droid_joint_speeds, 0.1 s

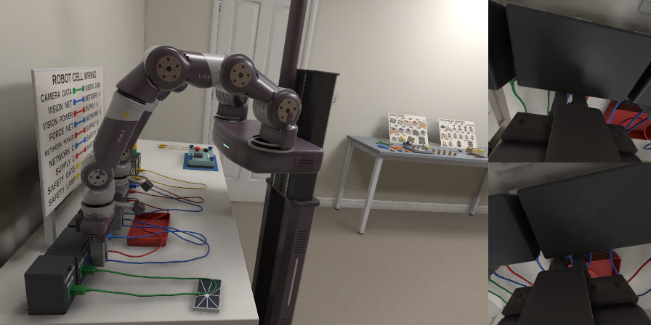R joints -33 62 27 58 1 33 43, 460 69 841, -1 0 -100, -20 -98 0, 15. L joints 6 62 16 79 0 23 -18, 497 236 842, -1 0 -100, -21 -98 0, 15. Torso joints 808. Base. Camera 444 943 1322, -36 -88 -29, -93 34 12

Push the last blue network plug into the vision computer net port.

[0.00, 0.01, -0.01, -0.01, 0.00, 0.01, 0.00, 0.99, 0.00, 0.01, 0.00, -0.01, 0.00, 0.01, 0.00, 1.00, 0.000, 0.000, 0.000, 0.00]
